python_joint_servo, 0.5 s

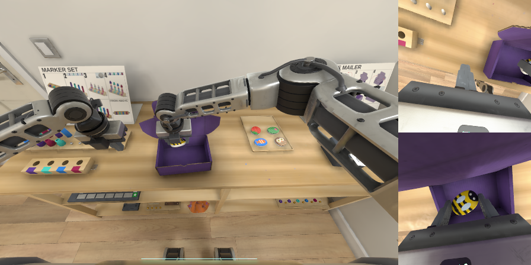R joints 89 -2 -108 82 -103 70 -98, 444 85 920, 23 2 -97, 11 -99 0, 61. L joints 43 64 -48 124 65 -94 57, 385 277 961, 17 2 -99, 11 -99 0, 0. Torso joints 470. Base. Head 0 49. Camera 118 0 1341, 66 0 -75, 0 -100 0
right.servo_j([1.547, -0.041, -1.881, 1.424, -1.797, 1.222, -1.703])
right.gripper.move(0.061)
left.servo_j([0.750, 1.120, -0.834, 2.169, 1.136, -1.636, 0.991])
left.gripper.move(0.000)
torso.move(0.470)
base.move(0.000, 0.000, 0.000)
head.move(0.001, 0.848)

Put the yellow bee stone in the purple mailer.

right.servo_j([1.495, -0.131, -1.899, 1.316, -1.821, 1.196, -1.705])
right.gripper.move(0.051)
left.servo_j([0.749, 1.120, -0.834, 2.168, 1.136, -1.635, 0.991])
